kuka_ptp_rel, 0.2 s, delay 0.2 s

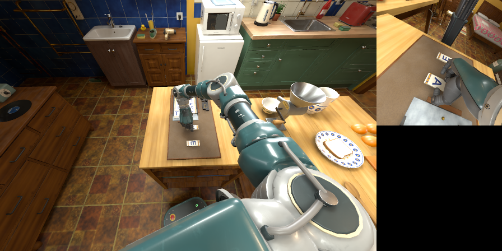R joints 78 20 -126 44 -54 92 41, 516 -219 31, -9 -24 -97, -94 34 0, 27, tips 17 18 106, 16 76 108, 6 44 74, -10 41 66, -21 39 59. Torso joints 833. Base. Head -22 56. Camera 121 -30 682, 52 -21 -83, -38 -93 0

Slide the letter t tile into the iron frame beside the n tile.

PTP_REL {A1 -0.29, A2 -0.12, A3 -0.01, A4 -0.21, A5 -0.06, A6 -0.14, A7 -0.14}
